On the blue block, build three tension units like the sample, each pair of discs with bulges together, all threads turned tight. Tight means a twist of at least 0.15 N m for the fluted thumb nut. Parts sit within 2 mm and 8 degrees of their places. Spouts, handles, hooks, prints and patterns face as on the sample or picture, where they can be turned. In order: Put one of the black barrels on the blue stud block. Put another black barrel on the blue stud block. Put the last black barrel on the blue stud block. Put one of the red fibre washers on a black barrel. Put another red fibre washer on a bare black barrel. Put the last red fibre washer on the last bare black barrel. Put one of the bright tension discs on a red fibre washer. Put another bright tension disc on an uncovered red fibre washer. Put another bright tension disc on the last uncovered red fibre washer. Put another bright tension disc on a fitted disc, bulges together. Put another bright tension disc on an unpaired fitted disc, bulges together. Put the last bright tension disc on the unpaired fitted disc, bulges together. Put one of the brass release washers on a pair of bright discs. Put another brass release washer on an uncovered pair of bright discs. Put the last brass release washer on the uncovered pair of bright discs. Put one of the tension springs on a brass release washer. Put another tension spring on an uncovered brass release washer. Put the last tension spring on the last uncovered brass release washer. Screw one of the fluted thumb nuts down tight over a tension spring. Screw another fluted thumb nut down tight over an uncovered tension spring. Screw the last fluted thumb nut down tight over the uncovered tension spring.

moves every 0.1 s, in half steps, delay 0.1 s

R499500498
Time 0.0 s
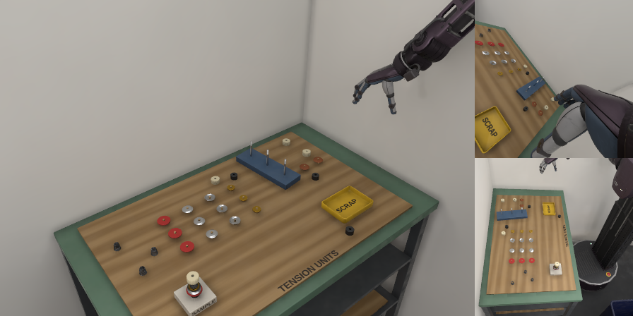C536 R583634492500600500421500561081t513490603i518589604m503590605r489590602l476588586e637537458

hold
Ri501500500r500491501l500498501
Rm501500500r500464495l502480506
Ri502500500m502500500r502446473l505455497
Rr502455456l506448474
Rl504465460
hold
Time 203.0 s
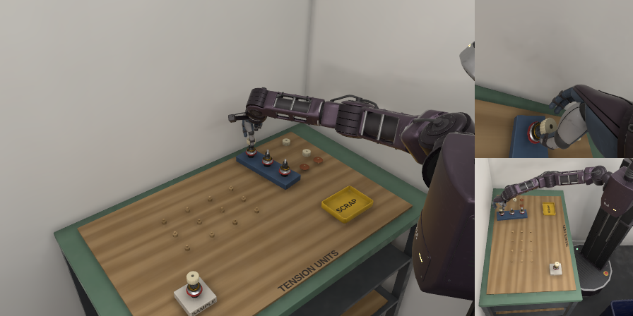C536 R503685535501600500484500599042t510509604i520564605m505564605r492534555l482533550e567637479

R482498504t503505500
R497496480t500503500
R536498464t497501500e571508527
R567498475
R566498520
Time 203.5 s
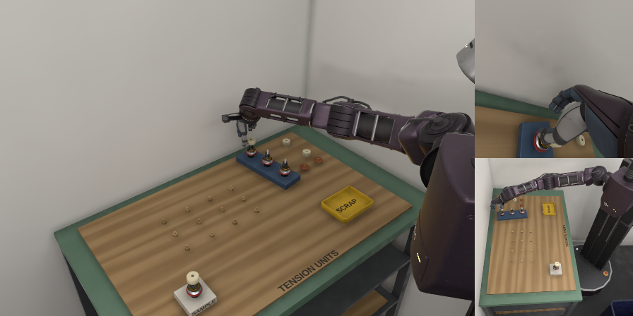C536 R502685534501600501484500599037t515515605i520564605m505564605r492534555l482533550e566637479

R539498551
R502498541
R484498508
R488498481
R494498468t501499500
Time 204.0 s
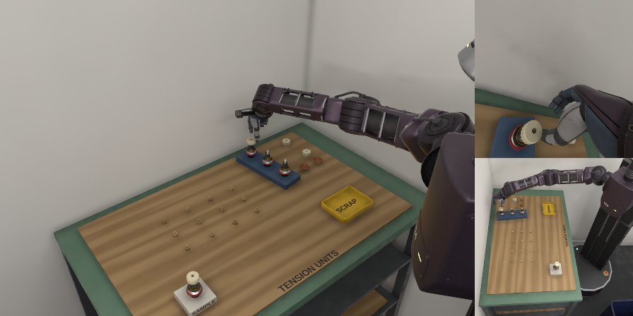C536 R509685541501600500484500599037t512515605i520564605m505564605r492534555l482533550e571636481

R488498465t503497500
R478498471t503496500
R468500482t505496500
R466500498
R469500514t507502500
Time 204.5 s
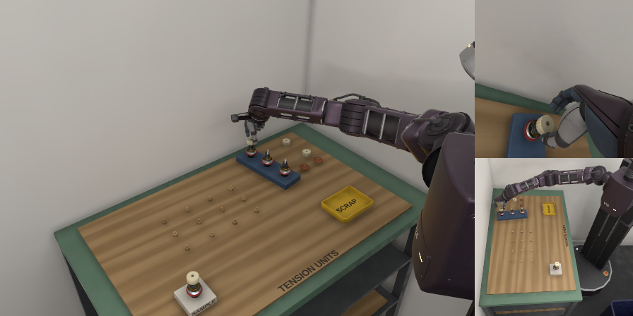C536 R506685535501600500484500599041t509511604i520564605m505564605r492534555l482533550e570637480

R476498517t505504500
R480498503t503505500
R497498483t500504500
R533498473t498502500
R556498473t497500500
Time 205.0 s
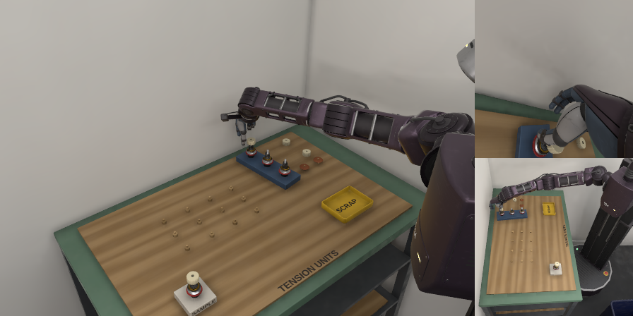C536 R499686536501600500484500599038t516514604i520564605m505564605r492534555l482533550e562636477

R543496483
R518498491t498500500
hold
hold
R517496532
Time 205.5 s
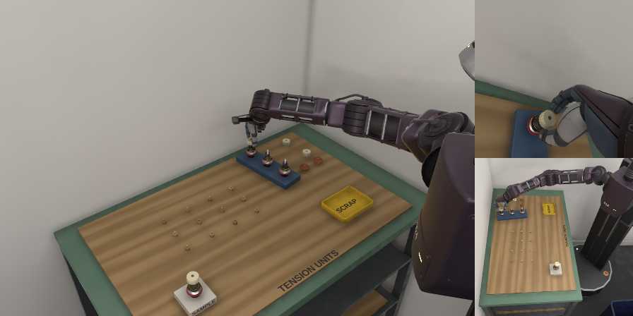C536 R507686533501600500484500599038t513514604i520564605m505564605r492534555l482533550e573637481

R530494559499498503500
R514494550
R491496515
R487498482502500499500
R496498467
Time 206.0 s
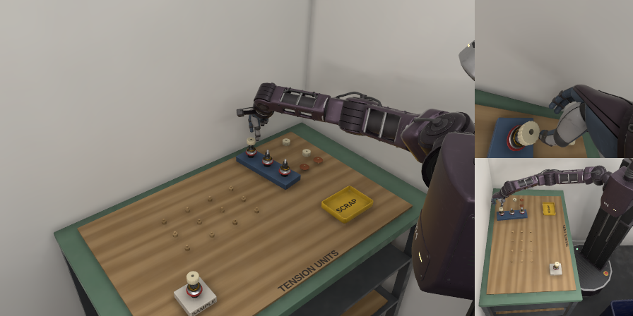C536 R509685541499600500483500599038t513514604i520564605m505564605r492534555l482533550e571636481

R495498465
R483498466t503496501
R471498476t504496501
R462498488t506497501
R465500508t507500500
